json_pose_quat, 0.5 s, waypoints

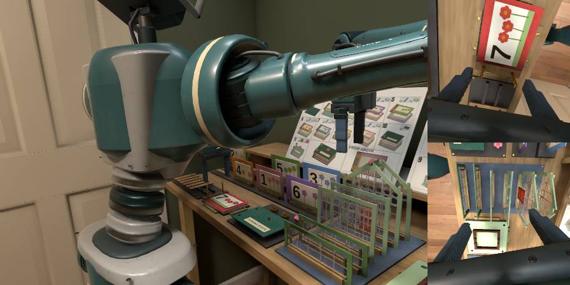R 347 -290 259, 0 0 -100, 100 1 0, 94. L 364 176 89, 1 0 -100, -97 24 -1, 81. Base. Camera -300 -516 409, 68 71 -20, 71 -70 -7
{"right": {"position": [0.347, -0.290, 0.259], "rotation": [0.000, 0.704, 0.710, -0.002], "gripper": 0.094}, "left": {"position": [0.364, 0.176, 0.089], "rotation": [0.004, -0.617, 0.787, -0.001], "gripper": 0.081}, "base": [0.000, 0.000, 0.000]}

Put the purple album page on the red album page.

{"left": {"position": [0.360, 0.076, 0.141], "rotation": [-0.005, -0.615, 0.788, -0.013], "gripper": 0.030}}
